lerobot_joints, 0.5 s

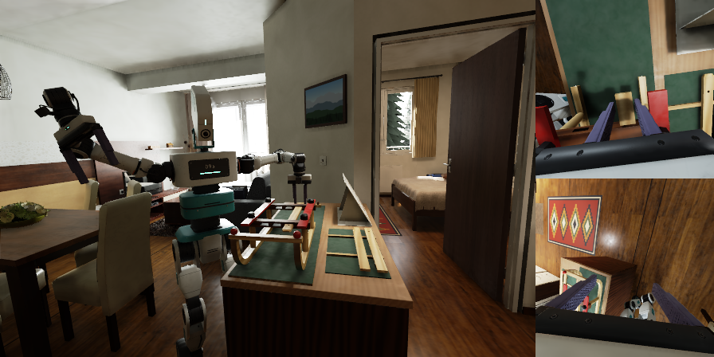R joints -5 115 32 80 -49 100 -129, 407 -435 445, 26 32 -91, -60 -69 -42, 128. L joints 80 113 -77 127 -85 91 -29, 242 479 159, -1 1 -100, 70 72 0, 44. Torso joints 389. Base. Camera 1359 -335 504, -87 47 -14, 48 87 -5
{"right_j1.pos": -4.6, "right_j2.pos": 114.8, "right_j3.pos": 31.9, "right_j4.pos": 80.1, "right_j5.pos": -49.2, "right_j6.pos": 100.4, "right_j7.pos": -129.1, "right_grip.pos": 100, "left_j1.pos": 79.7, "left_j2.pos": 113.0, "left_j3.pos": -77.5, "left_j4.pos": 127.3, "left_j5.pos": -85.3, "left_j6.pos": 90.6, "left_j7.pos": -29.4, "left_grip.pos": 35, "t1.pos": 389.1, "forward.pos": 0.0, "left.pos": 0.0, "turn_left.pos": 0.0}

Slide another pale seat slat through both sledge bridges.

{"right_j1.pos": -4.7, "right_j2.pos": 114.8, "right_j3.pos": 31.9, "right_j4.pos": 80.1, "right_j5.pos": -49.2, "right_j6.pos": 100.4, "right_j7.pos": -129.1, "right_grip.pos": 100, "left_j1.pos": 80.9, "left_j2.pos": 108.2, "left_j3.pos": -66.4, "left_j4.pos": 121.7, "left_j5.pos": -79.0, "left_j6.pos": 101.6, "left_j7.pos": -20.9, "left_grip.pos": 35, "t1.pos": 389.1, "forward.pos": 0.0, "left.pos": 0.0, "turn_left.pos": 0.0}
